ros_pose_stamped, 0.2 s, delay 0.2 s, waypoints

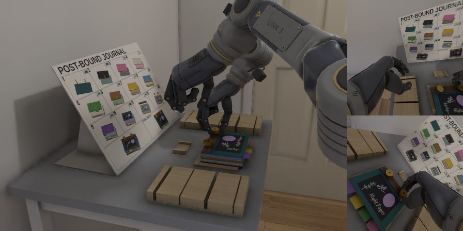R 446 -43 56, 0 0 -100, 91 42 1, 18, tips 16 30 124, 23 62 125, 6 62 125, -10 43 56, -22 42 51. L 461 158 192, 9 -33 -94, -96 -30 1, 26, tips 15 -26 124, 24 -67 125, 6 -68 125, -10 -40 66, -21 -39 59. Base. Camera 280 813 414, 30 -89 -34, -95 -31 -3
right_pose: {position: {x: 0.4460, y: -0.0433, z: 0.0565}, orientation: {x: 0.540, y: 0.842, z: 0.003, w: 0.000}}
right_gripper: {position: 0.0176}
right_thumb: {thumb_x: 0.0161, thumb_y: 0.0298, thumb_z: 0.1240}
right_index: {index_x: 0.0234, index_y: 0.0623, index_z: 0.1254}
right_middle: {middle_x: 0.0057, middle_y: 0.0625, middle_z: 0.1249}
right_ring: {ring_x: -0.0102, ring_y: 0.0426, ring_z: 0.0556}
right_little: {little_x: -0.0220, little_y: 0.0421, little_z: 0.0507}
left_pose: {position: {x: 0.4615, y: 0.1578, z: 0.1916}, orientation: {x: 0.793, y: -0.584, z: 0.137, w: 0.107}}
left_gripper: {position: 0.0265}
left_thumb: {thumb_x: 0.0151, thumb_y: -0.0260, thumb_z: 0.1241}
left_index: {index_x: 0.0236, index_y: -0.0673, index_z: 0.1254}
left_middle: {middle_x: 0.0063, middle_y: -0.0676, middle_z: 0.1251}
left_ring: {ring_x: -0.0099, ring_y: -0.0402, ring_z: 0.0659}
left_little: {little_x: -0.0214, little_y: -0.0390, little_z: 0.0594}
base: {forward: 0.0000, left: 0.0000, turn_left: 0.000}

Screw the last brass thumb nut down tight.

right_pose: {position: {x: 0.4460, y: -0.0439, z: 0.0559}, orientation: {x: 0.836, y: 0.549, z: -0.001, w: 0.002}}
right_gripper: {position: 0.0033}
right_thumb: {thumb_x: 0.0191, thumb_y: 0.0432, thumb_z: 0.1199}
right_index: {index_x: 0.0216, index_y: 0.0531, index_z: 0.1224}
right_middle: {middle_x: 0.0065, middle_y: 0.0590, middle_z: 0.1236}
right_ring: {ring_x: -0.0105, ring_y: 0.0421, ring_z: 0.0558}
right_little: {little_x: -0.0217, little_y: 0.0422, little_z: 0.0505}
left_pose: {position: {x: 0.4615, y: 0.1571, z: 0.1919}, orientation: {x: 0.792, y: -0.584, z: 0.140, w: 0.108}}
left_gripper: {position: 0.0264}
left_thumb: {thumb_x: 0.0153, thumb_y: -0.0264, thumb_z: 0.1242}
left_index: {index_x: 0.0236, index_y: -0.0676, index_z: 0.1254}
left_middle: {middle_x: 0.0057, middle_y: -0.0676, middle_z: 0.1251}
left_ring: {ring_x: -0.0099, ring_y: -0.0401, ring_z: 0.0647}
left_little: {little_x: -0.0209, little_y: -0.0389, little_z: 0.0586}
base: {forward: -0.0002, left: 0.0000, turn_left: 0.000}
